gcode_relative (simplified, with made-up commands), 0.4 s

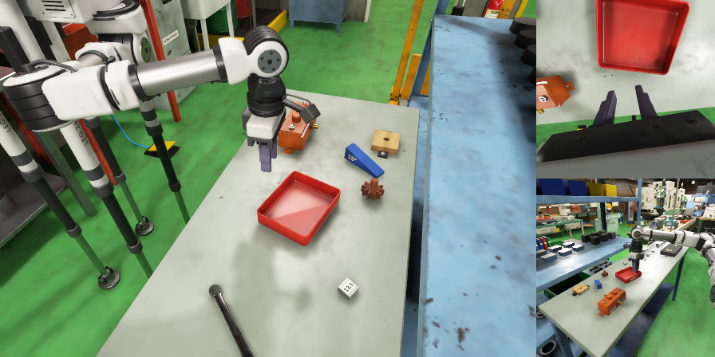R 670 -207 99, -1 0 -100, 0 -100 0, 34. Base. Camera 820 -701 536, -21 69 -69, 96 26 -4

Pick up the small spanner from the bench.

G91 G1 X-4.4 Y-90.2 Z0.2 A0.4 B0.1 C45.1 S34.1
